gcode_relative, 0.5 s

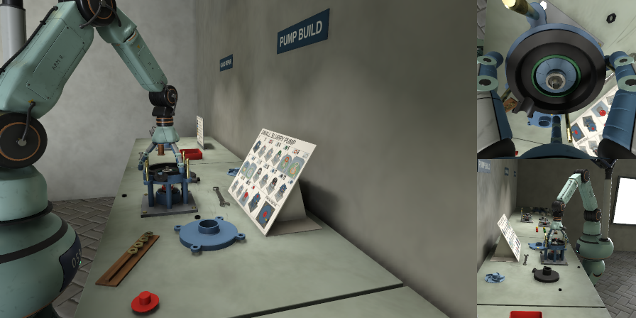R 337 333 995, 1 0 -100, 100 -1 1, 142, tips 0 -91 141, 79 45 141, -79 45 141. Base. Camera 295 -745 1258, 27 94 -22, 96 -27 1

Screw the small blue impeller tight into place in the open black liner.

G91 G1 X-1.4 Y-1.6 Z13.0
